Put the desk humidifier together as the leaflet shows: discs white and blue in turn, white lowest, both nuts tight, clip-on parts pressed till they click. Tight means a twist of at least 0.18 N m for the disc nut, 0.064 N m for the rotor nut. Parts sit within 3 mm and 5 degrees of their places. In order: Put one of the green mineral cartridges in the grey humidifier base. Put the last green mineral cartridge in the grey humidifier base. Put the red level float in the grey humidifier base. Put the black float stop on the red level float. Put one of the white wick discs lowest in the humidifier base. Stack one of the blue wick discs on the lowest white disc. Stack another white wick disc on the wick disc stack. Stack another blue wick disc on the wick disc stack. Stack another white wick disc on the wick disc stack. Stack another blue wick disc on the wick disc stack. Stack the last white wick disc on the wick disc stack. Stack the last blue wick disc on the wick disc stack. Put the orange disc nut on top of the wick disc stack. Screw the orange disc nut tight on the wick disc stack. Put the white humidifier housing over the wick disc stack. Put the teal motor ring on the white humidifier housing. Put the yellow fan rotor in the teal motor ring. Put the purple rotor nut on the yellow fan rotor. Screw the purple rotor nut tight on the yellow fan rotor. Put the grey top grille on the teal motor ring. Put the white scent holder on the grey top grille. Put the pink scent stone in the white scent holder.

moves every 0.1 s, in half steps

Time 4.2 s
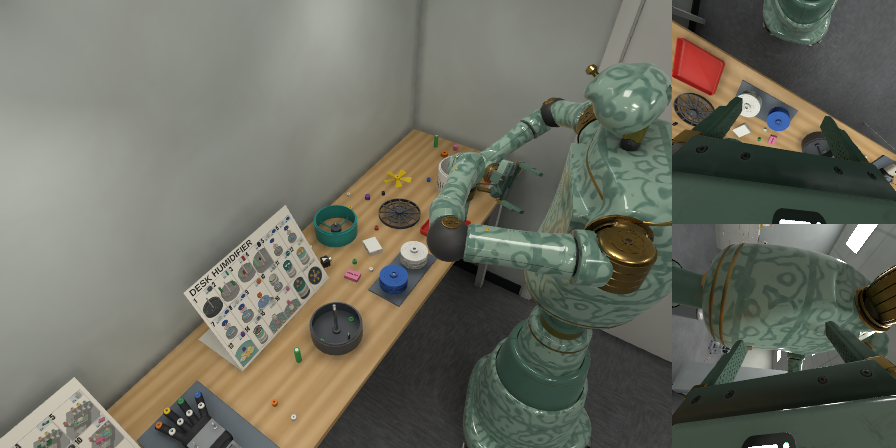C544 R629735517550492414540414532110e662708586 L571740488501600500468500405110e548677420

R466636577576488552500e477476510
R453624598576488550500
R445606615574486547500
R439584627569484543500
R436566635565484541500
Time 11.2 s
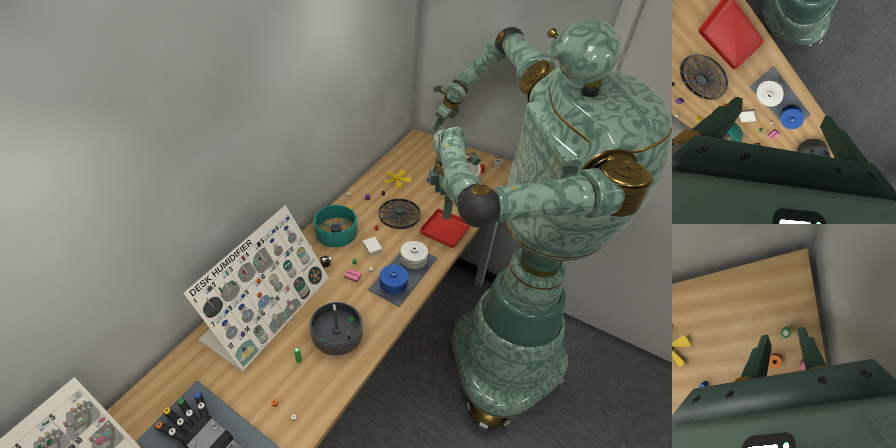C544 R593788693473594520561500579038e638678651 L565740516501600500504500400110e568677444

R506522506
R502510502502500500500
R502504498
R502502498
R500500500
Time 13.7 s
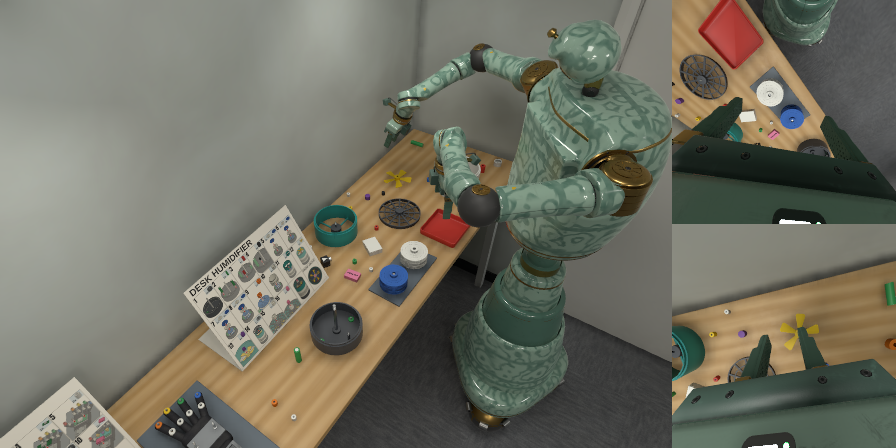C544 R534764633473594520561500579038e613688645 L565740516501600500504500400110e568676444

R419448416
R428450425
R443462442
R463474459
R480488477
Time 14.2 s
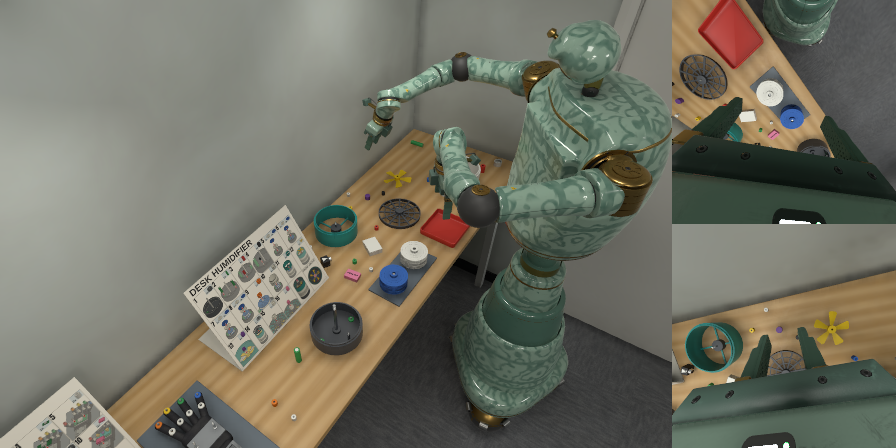C544 R517753615473594520561500579038e596690635 L565740516501600500504500400110e568677444

hold
R500498500500500502500
hold
hold
B502502500
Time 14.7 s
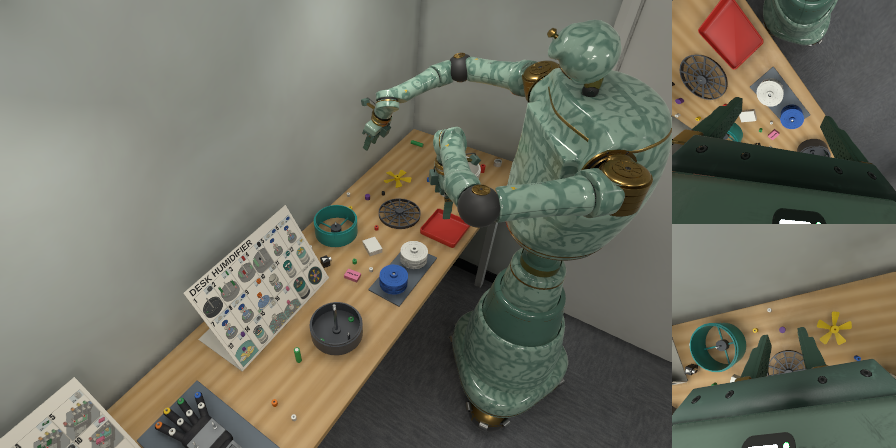C544 R516752614473594521561500579038e595690634 L565740516501600500504500400110e568677444

B506507500
B512514500
B517521501
B520526501
B522528501
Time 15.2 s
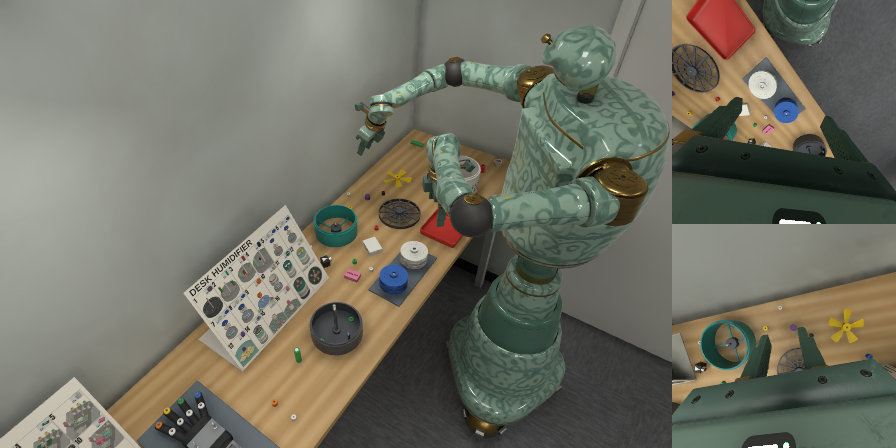C544 R509752605473594520561500580038e588690626 L559740507501600500504500400110e561677435

B523528501
B521526500
R500500500 B517522500
B512516501
B507509501
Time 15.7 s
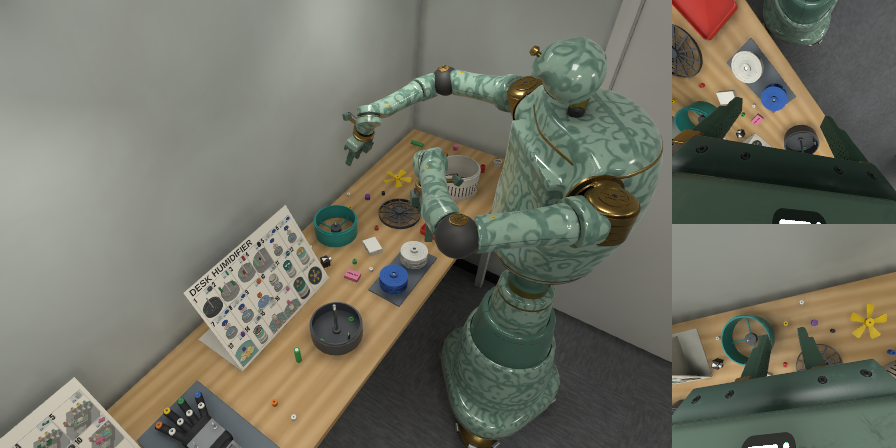C544 R499752592473594521560500580038e578690613 L549740493501600500504500400110e552677422

hold
hold
hold
hold
hold
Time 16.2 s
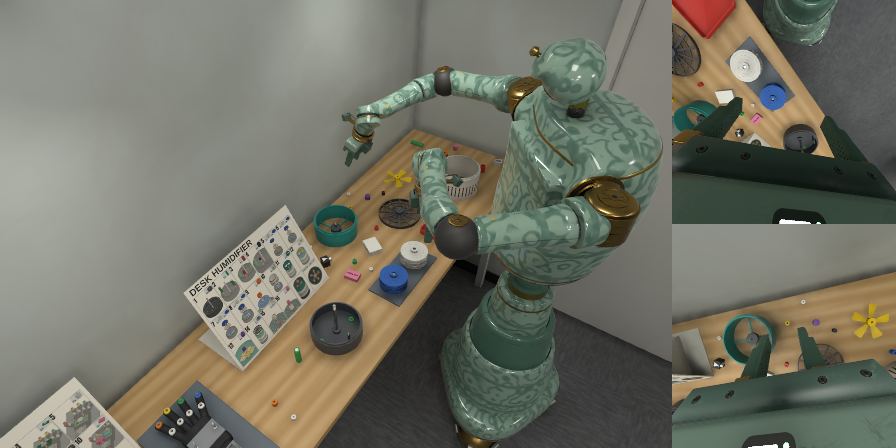C544 R499752591472594520560500580038e578690612 L549740493501600500504500400110e552677421

R502504500 L502504500e498492504
R502518502e500524500 L502516502e496484504
R500534500e500542500 L500532500e496488506
R500546498e498552500 L500546500e495500508
R500556498e498558500 L500556500e495512510
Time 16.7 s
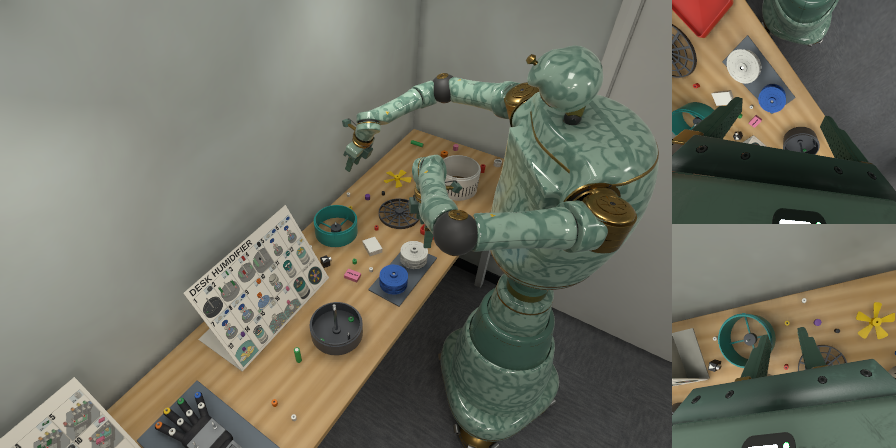C544 R499758591473594520560500580038e578698612 L549745493501600500504500400110e551675422

R500548500e498550502 L500548498e494516506
R502542500e498546502 L500540500e494518504
R502536500e498542504 L502536500e494518506
R500538500e498546502 L502538500e494518506
R500536500e498544502 L502536500e494514506
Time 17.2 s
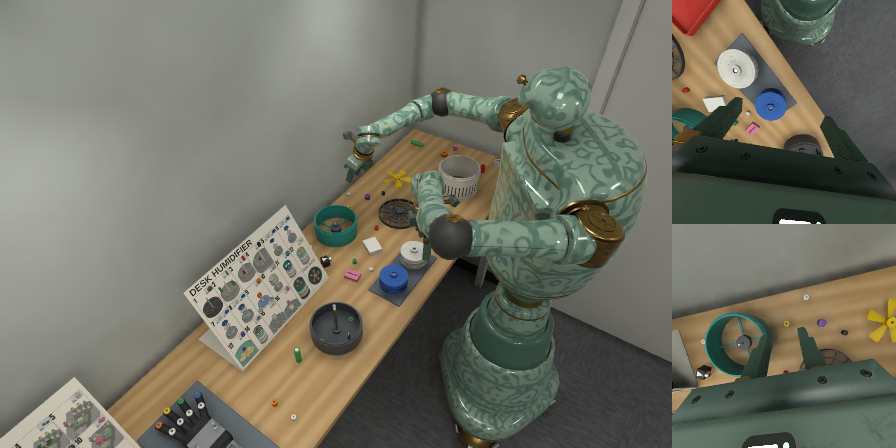C544 R499770591472594520560500580038e578711613 L549758493501600500504500400110e549680424

R502530500e498540504 L500530500e497508508
R502516500e498534506 L502518500e499500508
Le500492506
hold
hold
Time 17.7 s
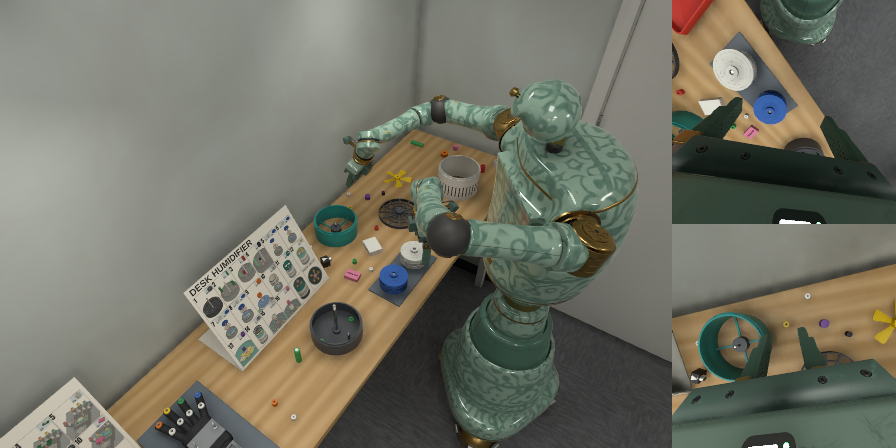C544 R498775591472594520560501580038e578717614 L549763493501600500504500400110e549680426

hold
hold
R495506514498506498500
R496512532498514496500
R514526555493528492500
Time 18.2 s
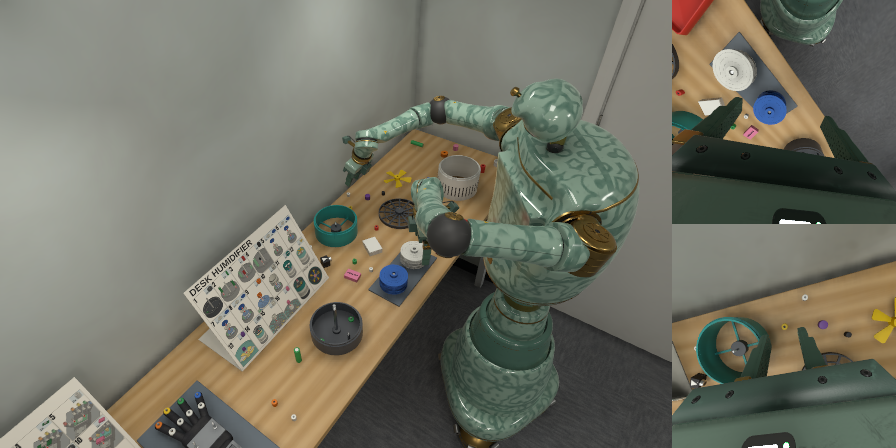C544 R498777594475594521564500577038e577718613 L549763493501600500504500400110e549680426

R538540573489542491500
R561546586485558489500
R575544589481570489500
R581540584477576490500
R582534580475580492500
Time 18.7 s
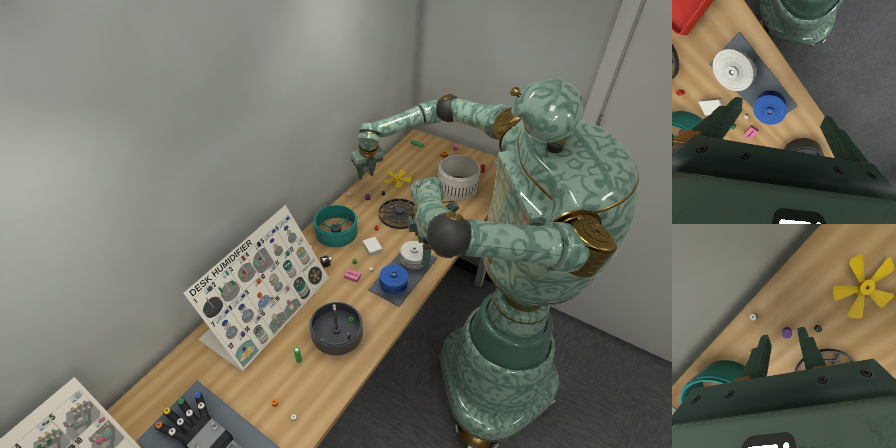C544 R513788616495599513595501531038e586719618 L549763493501600500504500400110e549680426

R580528574474580496500
R576524570472582500500
R571520567472580506500
R571516565475580510500
R569512565477580512500
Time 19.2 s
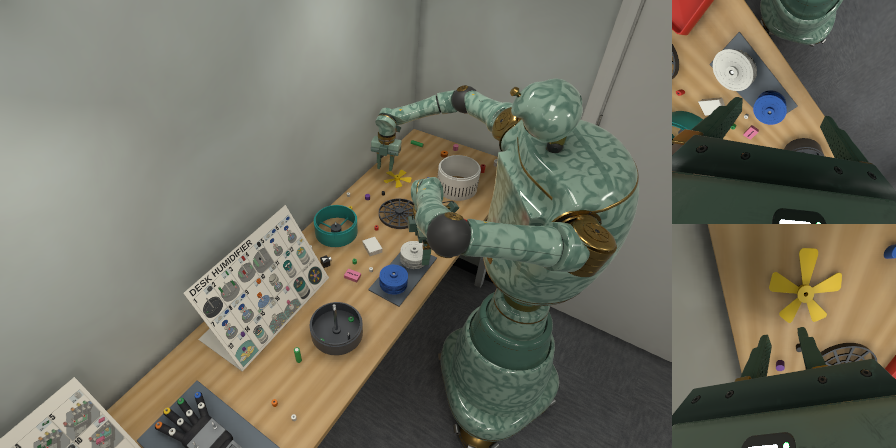C544 R533795635495599490590501457038e602714625 L549763493501600500504500400110e549680426

R565508565477580516500
R563506569480580522500
R563502569484578523500
R562500572488576525500
R560498572492574525500
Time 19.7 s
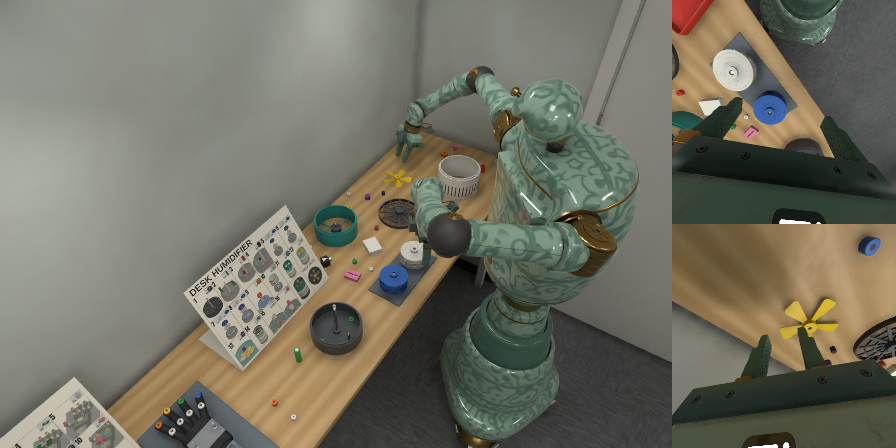C544 R550797653467593487537500407038e613698628 L549763493501600500504500400110e549680426

R562496576496572524500e528470502 Le498500500
R564494579498572526500
R569496587500572526500
R575498595504570524500
R568500597508564521500
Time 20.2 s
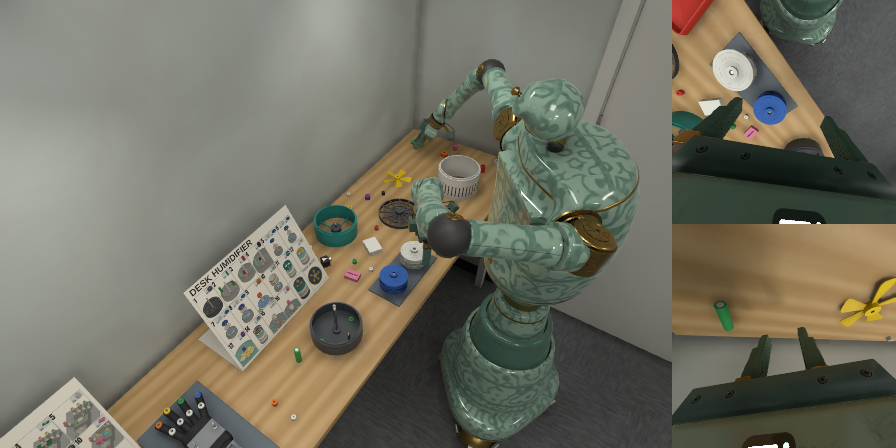C544 R566796674448584512477500403038e621694629 L549763493501600500504500400110e549680426

R553508590507552517500
R532516572507538512500
R508520550505526508500
R494520529504514506500
R493514511
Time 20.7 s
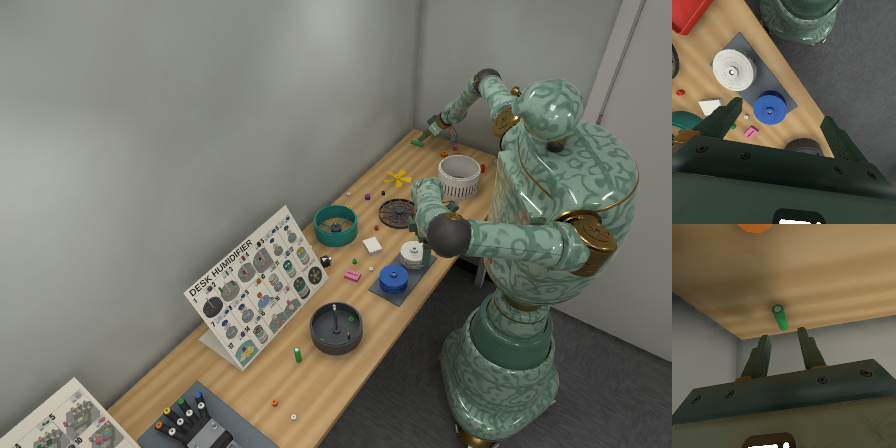C544 R576800694448577538441500419038e617703629 L549763493501600500504500400110e549680426

R496508500
hold
R498502498
hold
R500500500
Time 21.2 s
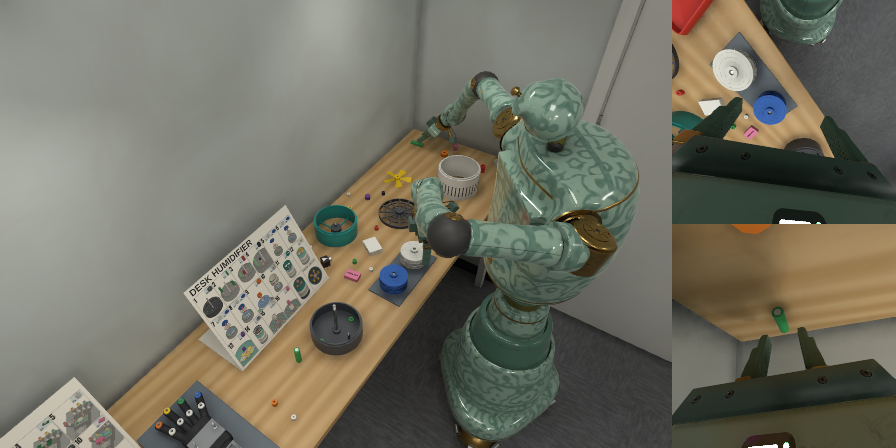C544 R576802694448576538441500419038e616704628 L549763493501600500504500400110e549680426

hold
hold
hold
R496516504
R495532508
R494544506498498500500
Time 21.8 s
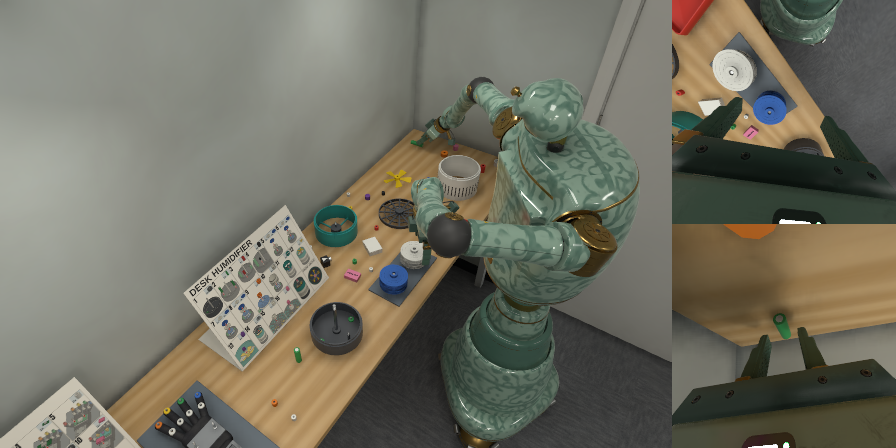C544 R575806696448576538441500419038e613709628 L549763493501600500504500400110e549680426

R498544502
R498530498
R500512500
R500506500
hold
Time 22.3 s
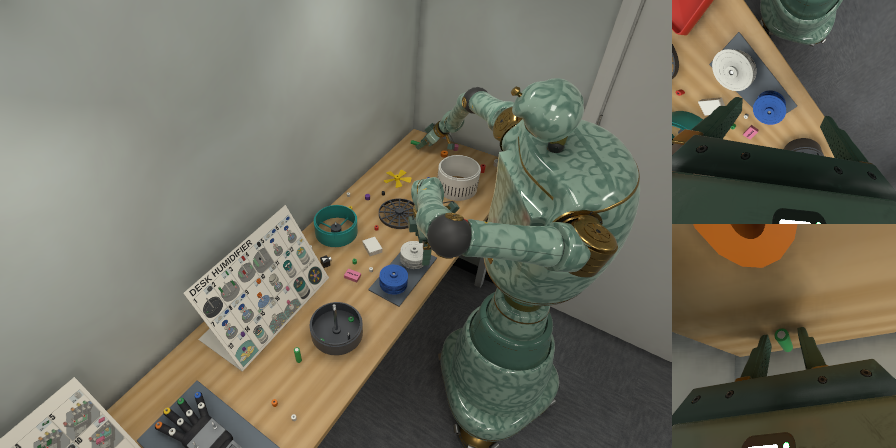C544 R575811696447576537442499419038e610717626 L549763493501600500504500400110e549680426

hold
R500506500502500498462
hold
hold
hold
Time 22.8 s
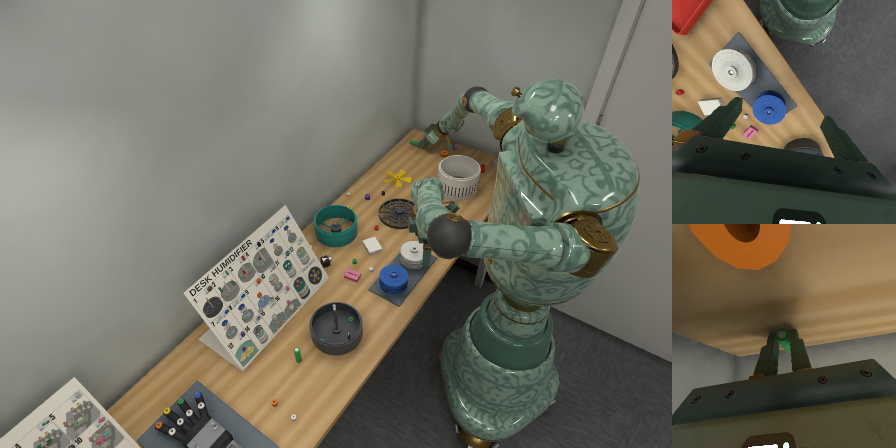C544 R575811695447576537442500419016e610717626 L549763493501600500504500400110e549680426

hold
hold
R498494504 L491502487500506498500
R496480504 L479506467500514496500
R484468501500496500500 L465510440500528494500
R471462490500490500500 L453514415499542490500
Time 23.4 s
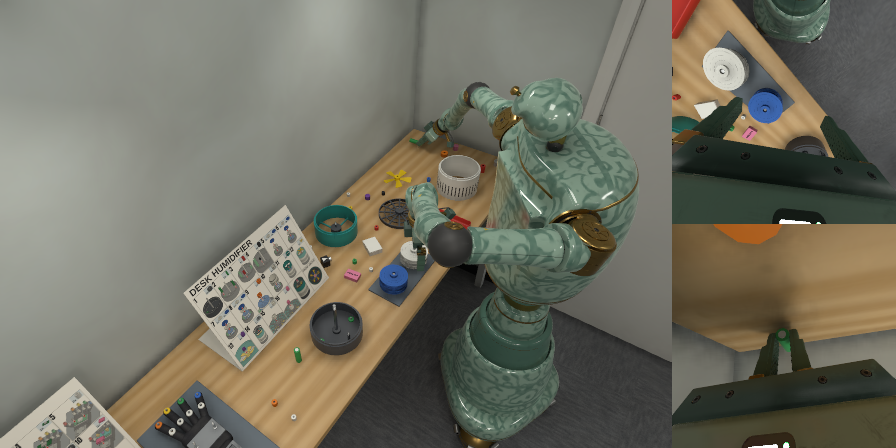C544 R573808696447576537443500418016e611712627 L545764486503600500493500400110e549683419

R451456468500470500500 L444518398497558486500
R436452445498446500500 L438518390493570483500
R431454417498426500500 L435518387489580483500
R434456397498414500500 L435518385487584483500
R441462386498412498500 L435518385485582487500
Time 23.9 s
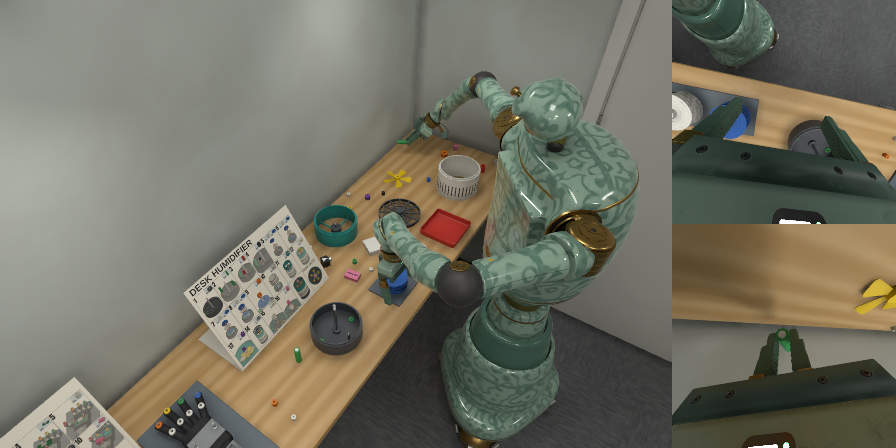C544 R557796679436576506491501400016e615704628 L528770457515598487433501426110e552693402

R449468386496410498500 L433518385483576489500
R457472385496408498500 L436516395483566493500
R463476386498408498500 L441514404486556495500
R470478392500410496500 L452512421488540499500
R476480396502412494500 L461510439492526501500
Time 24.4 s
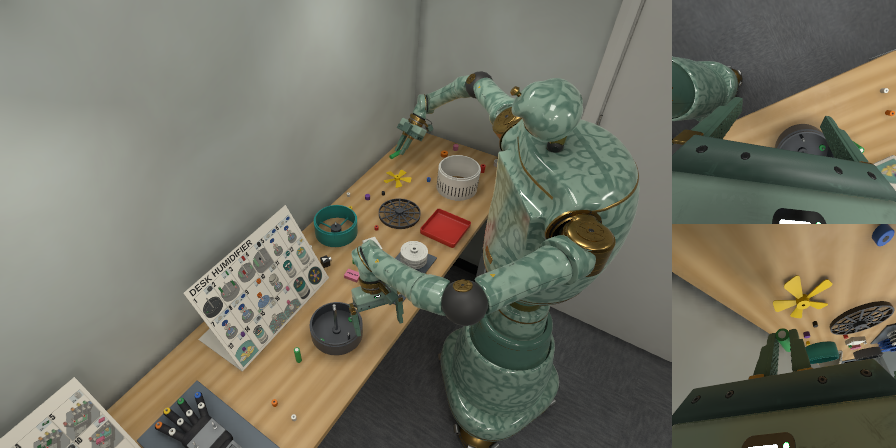C544 R546789652449577461561501421016e611704628 L514774432511595470405501470110e554700397

R478482399509412489500 L468506454
R481486405517412489500 L477504466498504502500
R483486413523414490500 L489502481
R485484415526412494500
R484484417528414500500
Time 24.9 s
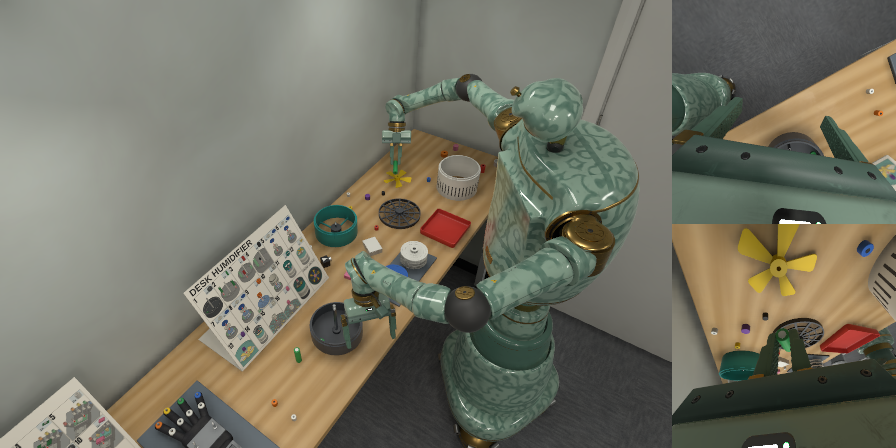C544 R541784625498588453600501498016e602705626 L507775422507594467402500479110e555702395

R484486419528414504500
R482488421527416508500
R480486421527416512500
R480486421523418516500
R480486421522418520500e477490494
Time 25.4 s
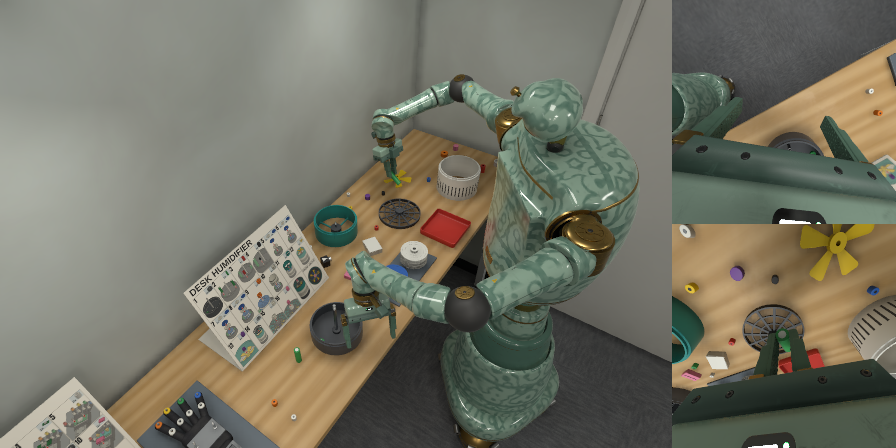C544 R536781606515597482577500564016e596704625 L507775423507594466402500479110e555702395

R480486419518418527500
R480484417514416529500
R482484415508418531500
R481484411504418532500
R483484407498418532500
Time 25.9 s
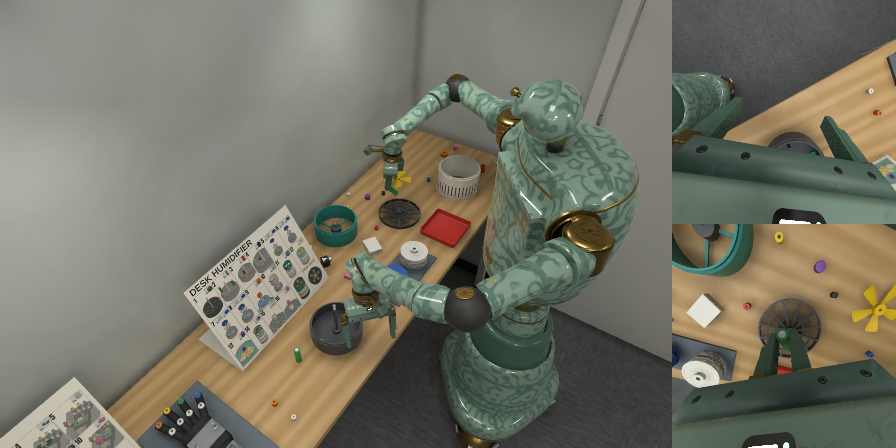C544 R531777581491600500502500600016e592703623 L507775423507594466402500479110e555702395

R487484403492418533500
R490482398486418533500
R496480396482418531500
R502480394478420528500e494502496
R508478389474418524500e485502493 L500500498
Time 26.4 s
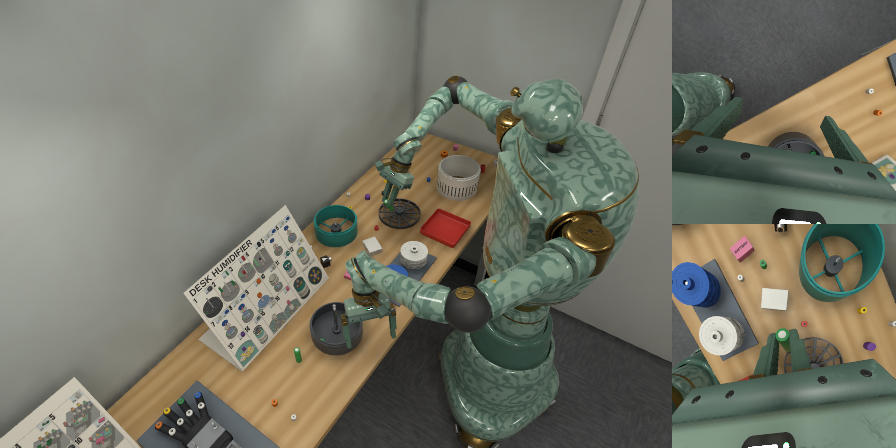C544 R529772554471592473432500573016e590704623 L507775423507594467402500479110e555702395

R515476387469418520500e477502490
R523476384467418517500e469512484
R534474387467422511500e458516477
R542472391466426505500
R543472406470436500500
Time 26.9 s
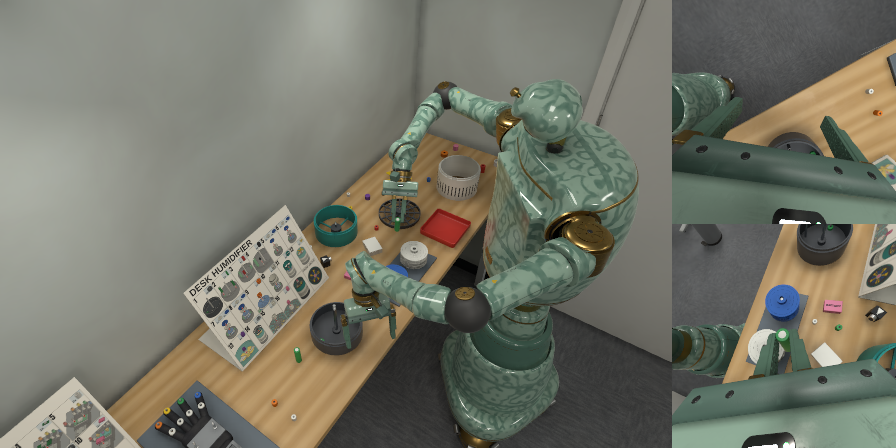C544 R536765524494575434400499508016e580707617 L507776423507594467402500479110e555703394

R544476422476446498500
R536482447482462497500
R527486466488476497500
R515492483494488496500
R506496494498496498500
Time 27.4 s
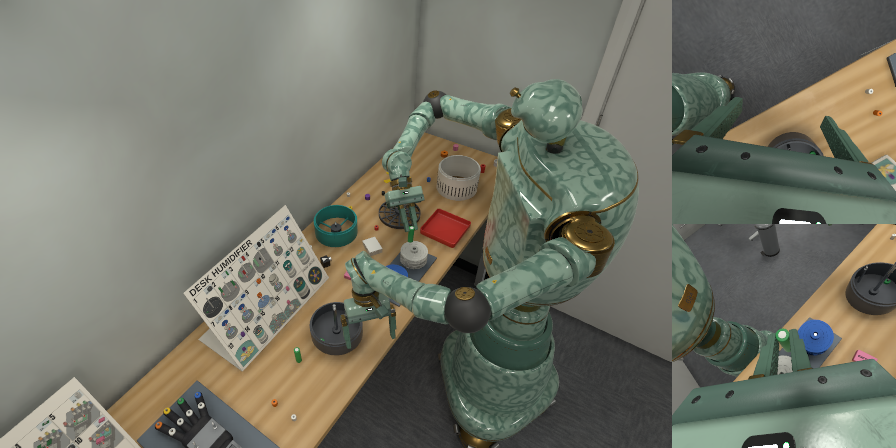C544 R544761511518564426403500476016e573711612 L507775422507594467402500479110e555703394

hold
hold
hold
hold
B501502498
B504507492
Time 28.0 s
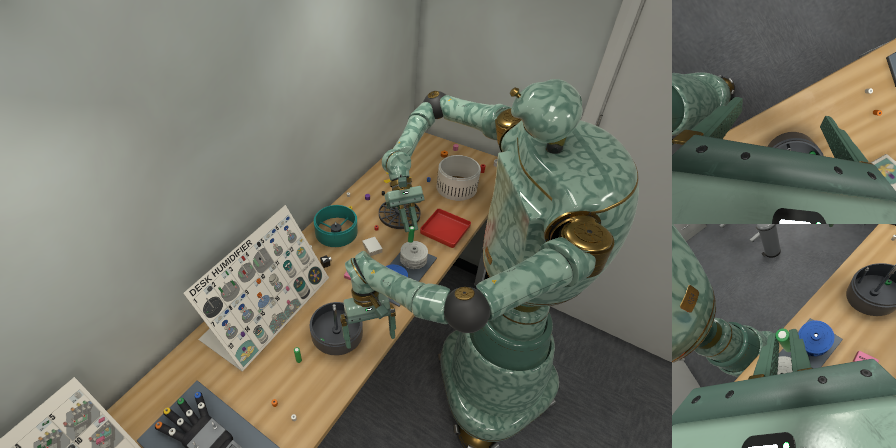C544 R544761511518564425403500477016e573711611 L507775423507594466402500479110e555703394

B509513484
B514520476
B518527469
B521531463
B523534458
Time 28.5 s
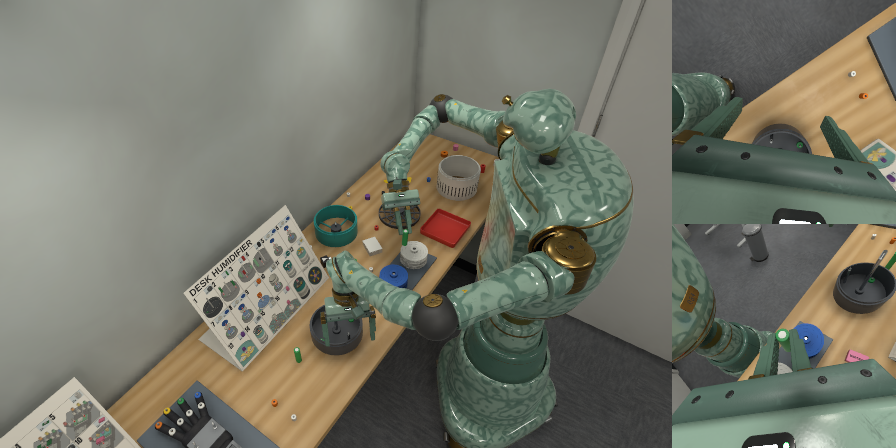C544 R538761507510564424401500487016e577711605 L491775424503594466401500490110e538703391

B525537455
B526538455
L500500500 B526538456
R500500500 B525536457
B522532462
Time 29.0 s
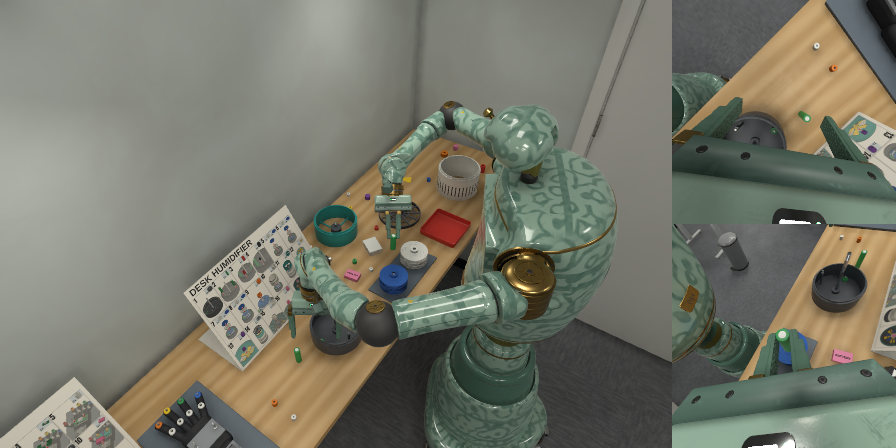C544 R529761503497564424400500504016e583711593 L469776428498594466400500506110e510703388

B518528467
B514522474
B510515482
B505508491
hold
